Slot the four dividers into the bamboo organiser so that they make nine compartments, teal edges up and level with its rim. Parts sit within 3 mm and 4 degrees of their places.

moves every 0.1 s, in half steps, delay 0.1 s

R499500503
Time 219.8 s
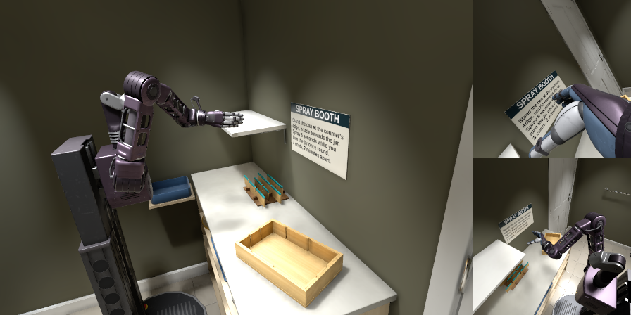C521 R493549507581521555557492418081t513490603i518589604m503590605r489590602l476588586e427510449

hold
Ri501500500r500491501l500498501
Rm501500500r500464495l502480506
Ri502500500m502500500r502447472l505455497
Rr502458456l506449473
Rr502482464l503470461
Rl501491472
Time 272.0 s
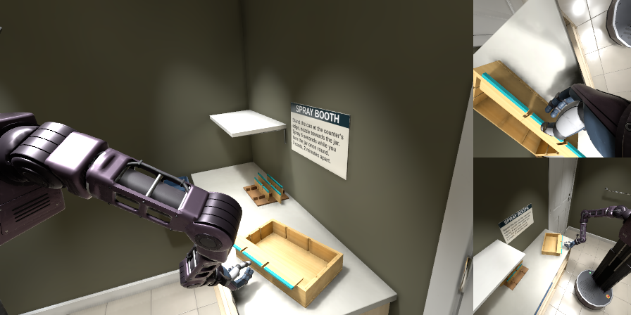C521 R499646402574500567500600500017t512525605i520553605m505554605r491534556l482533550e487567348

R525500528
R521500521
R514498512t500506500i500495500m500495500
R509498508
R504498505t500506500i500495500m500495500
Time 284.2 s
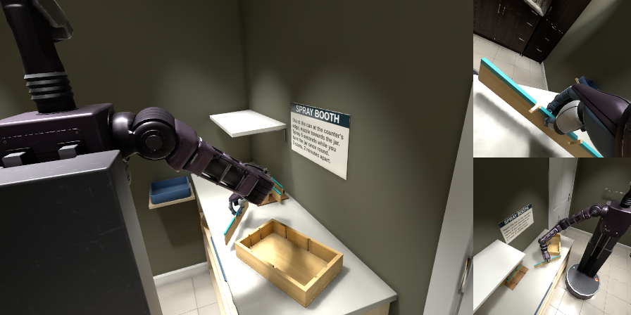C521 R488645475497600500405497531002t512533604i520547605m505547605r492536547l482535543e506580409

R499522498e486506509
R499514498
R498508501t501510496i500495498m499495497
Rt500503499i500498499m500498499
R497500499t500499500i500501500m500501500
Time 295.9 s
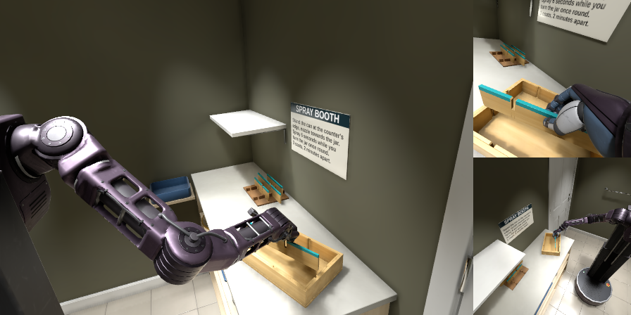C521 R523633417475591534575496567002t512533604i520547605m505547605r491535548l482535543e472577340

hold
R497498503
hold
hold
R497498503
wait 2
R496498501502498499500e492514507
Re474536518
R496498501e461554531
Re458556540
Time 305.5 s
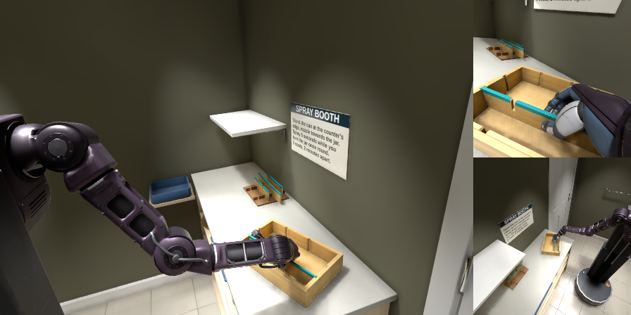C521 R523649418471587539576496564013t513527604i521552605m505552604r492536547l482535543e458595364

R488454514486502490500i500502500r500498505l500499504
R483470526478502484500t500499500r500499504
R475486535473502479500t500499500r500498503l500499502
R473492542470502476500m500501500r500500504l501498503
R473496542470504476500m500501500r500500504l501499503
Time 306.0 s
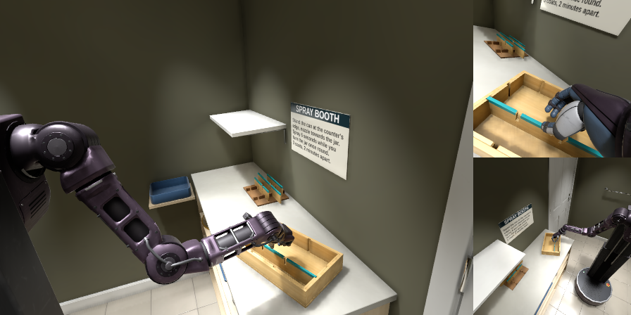C521 R520640422482595526577497564015t512526604i521553605m506553604r492534551l482534546e453597361

R474496544470504478500m500501501
R471498542470502478500
R471498542470502476500l500500501
R473500542468504476500
R473500542468504478500
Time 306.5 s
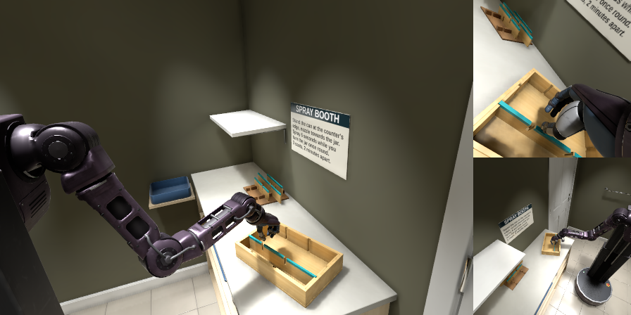C521 R514640432503600500578498563016t512525604i521553605m506554605r492534555l482533549e448600369

R473502540468504478500
R474502537468504478500
R478502536470504478500
R483502526478502482500
R488502516484502488500
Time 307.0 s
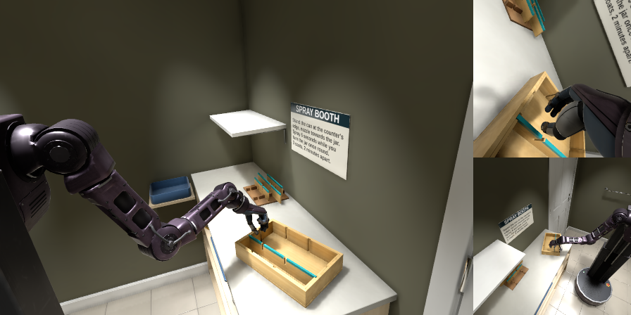C521 R509640441521594472580500560016t512525604i521553605m506554605r492534555l482532550e443601383

R494502506492500494500
hold
hold
hold
hold
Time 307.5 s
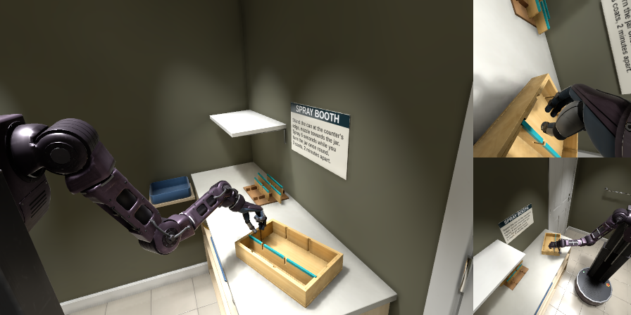C521 R508641443526590466580499559016t512525604i521553605m506554605r492534555l482532550e442600386

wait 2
R499498498
R499498496
hold
R497500499
hold
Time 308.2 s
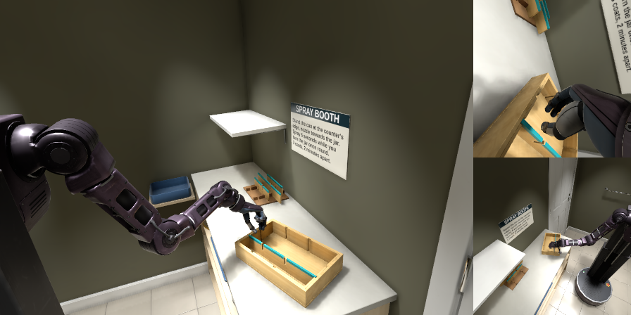C521 R508641443526590466580499559016t512525604i521553605m506554605r492534555l482532550e442600386

hold
B502500500
B506500498
B513500496
B521500494
R497500505497500499500 B528499492
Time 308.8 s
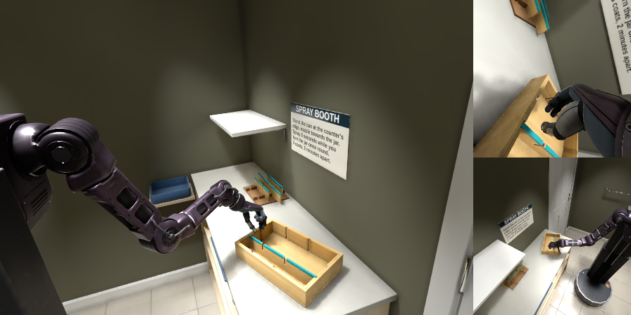C521 R508641445526590466581499559016t512525604i521553605m506554605r492534555l482532550e442600388

B534499490
B540499488
B545500486
B550499485
B555499483
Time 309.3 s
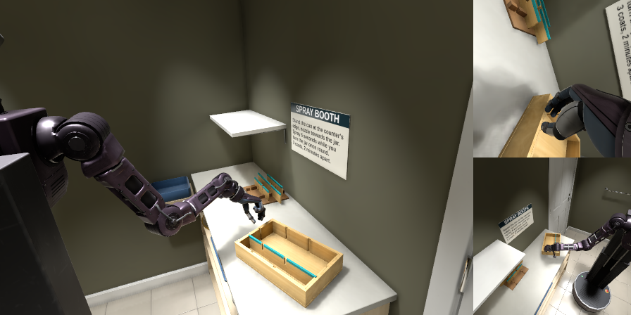C521 R507641460524590464583499555016t512525604i521553605m506554605r492534555l482532550e439600405

B560498482
B563498481
B566498480
B568499480
B569499480
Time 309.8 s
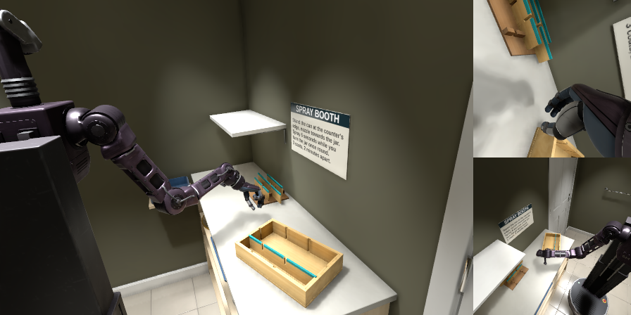C521 R508641484522590462587500549016t512525604i521553605m506554605r492534555l482532550e436600433

B570498479
B569498479
B569498479
B567498480
B566498480
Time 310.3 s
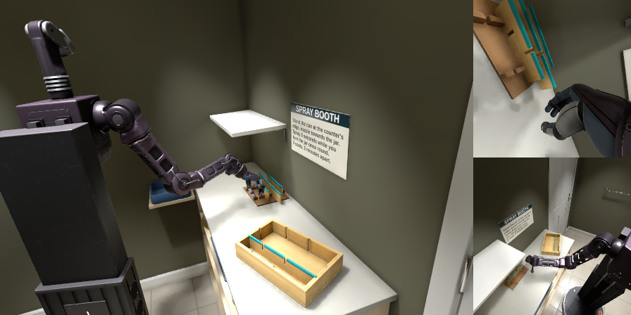C521 R511641511519590460591500542016t512525604i521553605m506554605r492534555l482532550e435600466

B563499481
B559499482
B555499484
B550499485
B545499486
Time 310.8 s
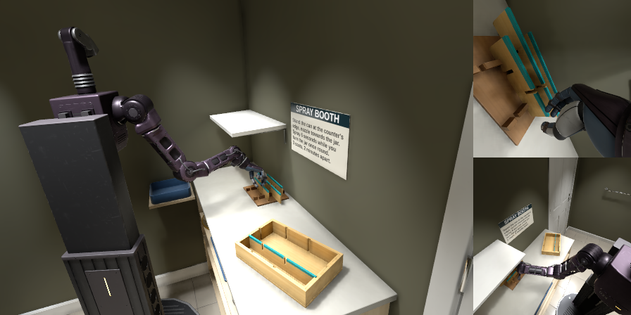C521 R514641534516590459593500536016t512525604i521553605m506554605r492534555l482532550e436600494

B539499488
B533499490
B526500492
B519500494
B513500496
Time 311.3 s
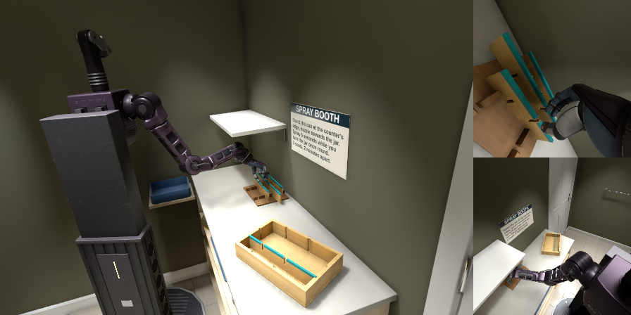C521 R518641547514590458595500532016t512525604i521553605m506554605r492534555l482532550e438600512

hold
hold
hold
hold
hold
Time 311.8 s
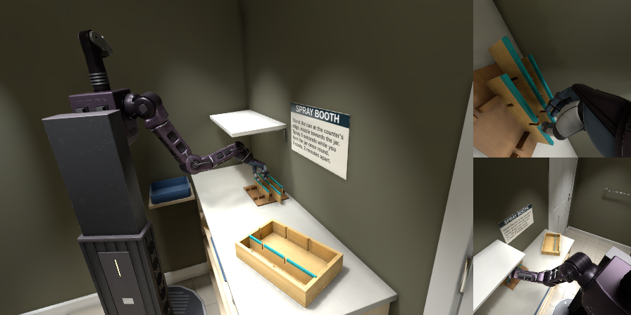C521 R518641548514590459595500531016t512525604i521553605m506554605r492534555l482532550e438600514

hold
R492504507500498500500
R485510511
R486514509500498500500
R495518504
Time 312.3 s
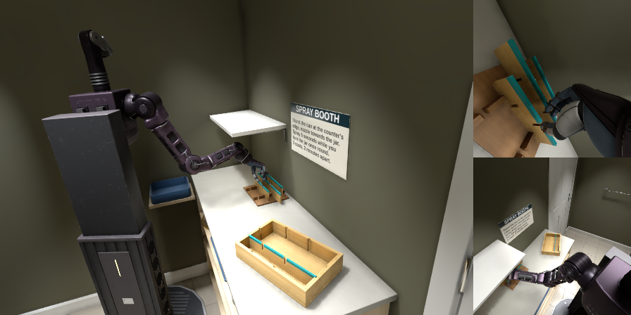C521 R516642549514590459595500532016t512525604i521553605m506554605r492534555l482532550e437600515

R498528501
R498534501t500504501i499497501m500495500
R498530501
R498520501t500505500i500495500m500494500
R498510501t500507500i500494500m500494500
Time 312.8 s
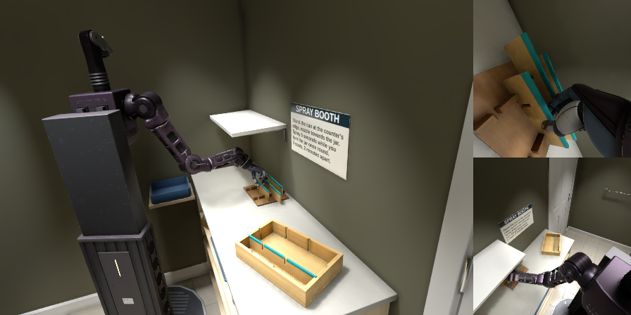C521 R516649549514590459595500533010t513528605i520551606m506550606r492534555l482532550e437600516

R498506501t500506500i500494500m500494500
Rt500502500i500494500m500499500
Rt501506498i499497499m499497498
Rt502513495i499496497m499495497r500500499l500501499
Rt502518493i498494496m499492496r500500497l501500498
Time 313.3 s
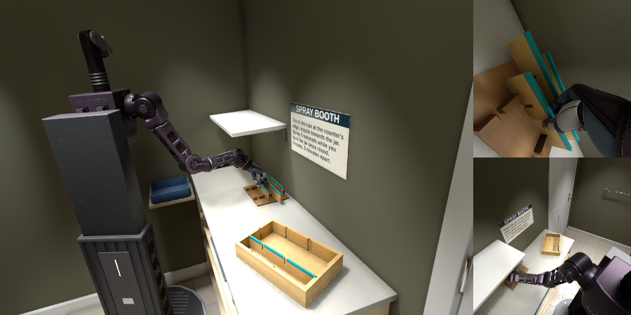C521 R516651550515590459595500533003t512531605i520546606m505546606r492534555l482532550e437600516

Rt502518493i498493497l501500498
R497486499t502516494i498492497l501500498
R498466501r500500498l500500498
R498440501r500500498l500500498
R498416501
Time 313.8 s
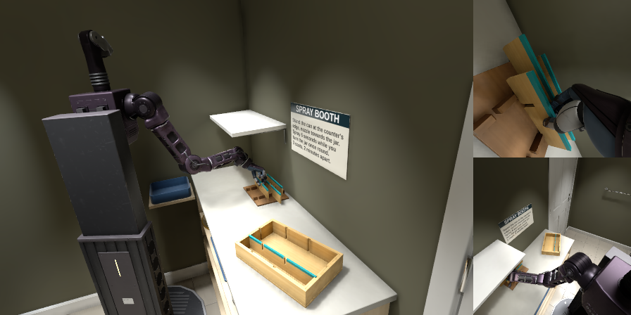C521 R516647550515590459595500533002t512533605i520547605m505546606r492534552l482533547e437600515

R497418497500494500500r500500498l500501498e495502504
R496444493500486500500e489504499
R493472490500476500500
R489488485500468500500r500501498l500501498
R488496481500462500500
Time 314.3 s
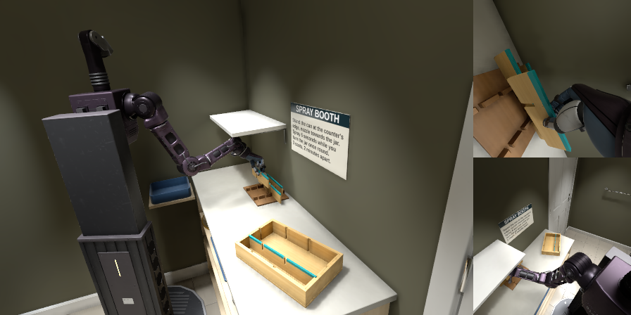C521 R515632548519590461590500544002t512533605i520547605m505546606r492534549l482534544e435601513

R487500479500460500500
R487500479499460498500
R487498479501462497500r499501499l500501500
R487500479502462499500
R488500481500462500500
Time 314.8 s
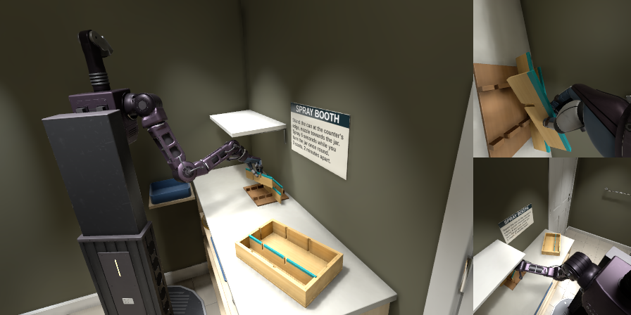C521 R513632543533590471569499572002t512533605i520547605m505546606r491535547l482535543e434602496

R490498480500460500500
R489500478502460499500
R489500478503462501500
R487498479501462502500
R487498479500462500500
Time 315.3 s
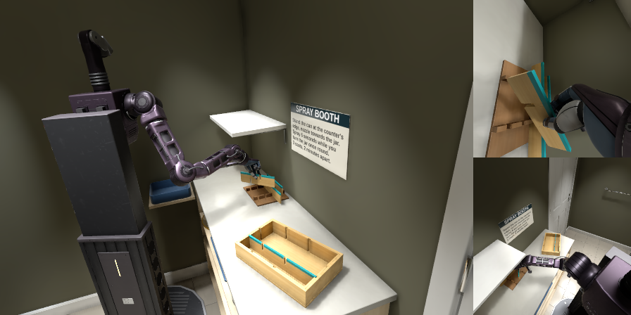C521 R511632538540590484540498592002t512533605i520547605m505546606r491536547l481536543e438596478

R488500481502460499500
R490500480502460499500
R490500480500462500500
R490498480501462502500e531446459
R488498481503460501500
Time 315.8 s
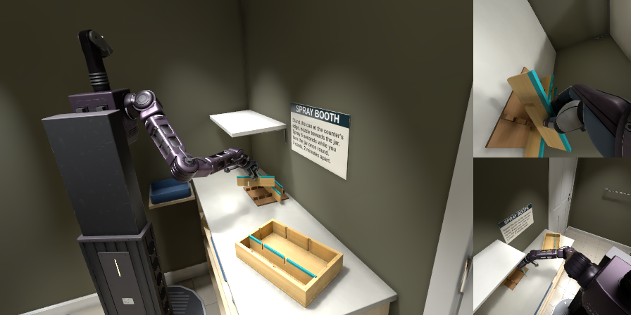C521 R509632533544590499506498600002t512533605i520547605m505546606r491536547l481536543e445583463

R488498481502460499500
R490500480500462500500
R490500480501462502500
R488498483501460502500
R488498483502460499500t501516494
